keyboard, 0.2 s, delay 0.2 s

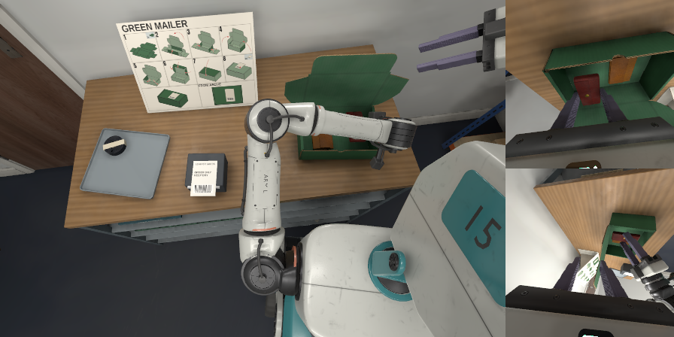R 424 552 520, -73 62 27, -21 16 -96, 49. L 298 738 429, -1 82 58, -100 -1 0, 51. Base. Camera 819, -5 93 36, 100 5 0

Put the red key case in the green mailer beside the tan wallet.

L> f17 z15
